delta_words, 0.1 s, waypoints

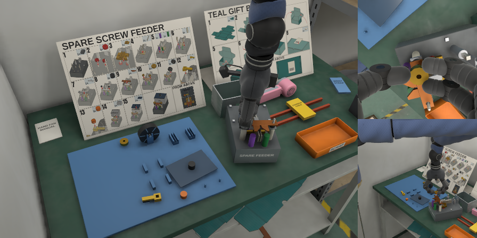R 183 584 623, 1 100 5, 29 -5 96, 14, tips 0 -20 158, 15 15 160, -15 17 160. Base. Camera 734, 0 69 73, 100 0 0

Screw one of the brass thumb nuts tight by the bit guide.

R down 6 tipright 1 close 13t500504499i500498499m500496499 B500500500
